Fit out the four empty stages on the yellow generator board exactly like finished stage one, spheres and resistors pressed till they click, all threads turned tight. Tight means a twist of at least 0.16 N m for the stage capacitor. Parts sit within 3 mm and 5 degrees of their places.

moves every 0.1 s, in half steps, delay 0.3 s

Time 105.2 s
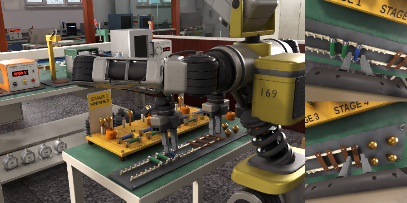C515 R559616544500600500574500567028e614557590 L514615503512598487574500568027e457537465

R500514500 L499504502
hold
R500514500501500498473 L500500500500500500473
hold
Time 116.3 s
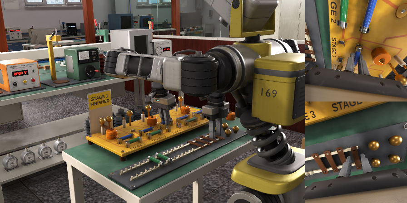C515 R559619543500600500575500567028e615560589 L512612564513598512433500574013e474537496

L499516497
L499510497
R499500502500500500472 L499502497
L499500497
hold
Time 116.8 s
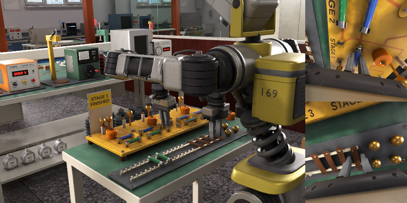C515 R559620543500600500575500567028e615561589 L512613565513598513433499574013e474538496

hold
R500500500
hold
hold
L499500497497500501512
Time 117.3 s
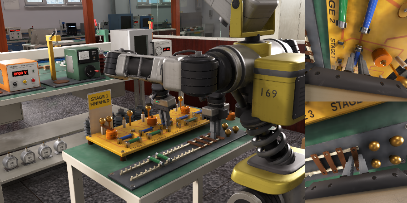C515 R559620543500600500575500567015e615561589 L512613564513598513433499574013e474538496

hold
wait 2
R500492500 L499494502
R500476500 L499484502
R496458509 L500476500
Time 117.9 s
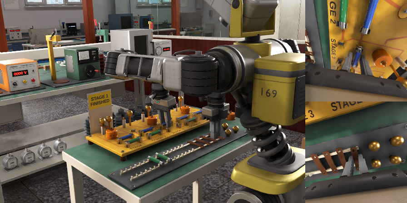C515 R559620543500600500575500567015e615561589 L512613564513599511433500574025e474538496

R491444523 L500470500
R483440546e509454511 L499464484500508500500
R473444571 L493458457500524500500
R463452589 L488462426500542500503
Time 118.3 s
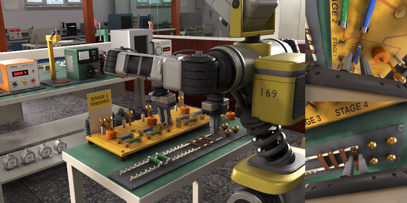C515 R559613545500600500575500567015e615558590 L512609564513599511433500574025e474536496

R460464596 L484476399500556500500
R461472599 L483488387500566500500
R462478600 L482494381498570499500
R461484602 L481500380498570499500
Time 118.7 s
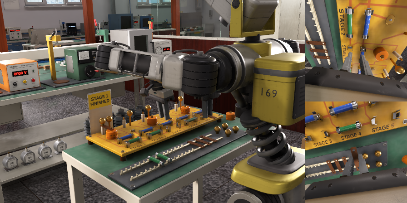C515 R554603558500600500575500567015e617550592 L511602556514599509446500584025e469531489

R460488601 L479506379498570499500e467500414
R457492601 L480512377497570501500e473498413
R458496603 L481516380497570501500e480502416
R461502599e456494501 L481522387497570501500e484510418
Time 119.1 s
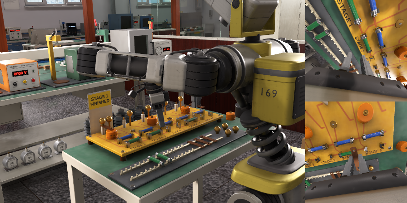C515 R544598582500600499575500567015e616547592 L507600528517599501499499600028e459530471

R464506592502498501500e452492499 L481524397498568499500e490512423
R471512574 L484528414498562499500e494510438
R477518557 L488530436499550502500
R484520537 L494528459499534502500
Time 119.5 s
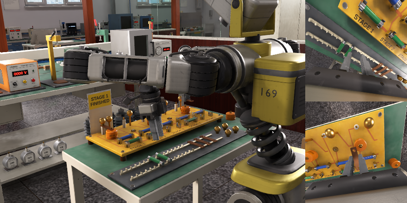C515 R535597603500600499575501567015e608545592 L503604503515599492548500588028e454531453

R492518519 L498522479498518499500
R497514508 L497514493500508500500
L498506499
hold
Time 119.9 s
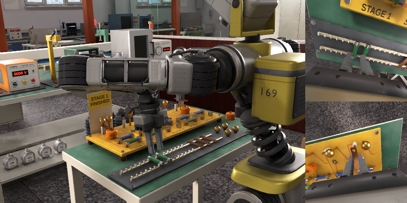C515 R531600614500600500574500567015e600546591 L501610491512599488573500568028e454534443

hold
hold
L500500500
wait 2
R500508500 L500512500
R500514500 L498526499
R500516500 L499530497
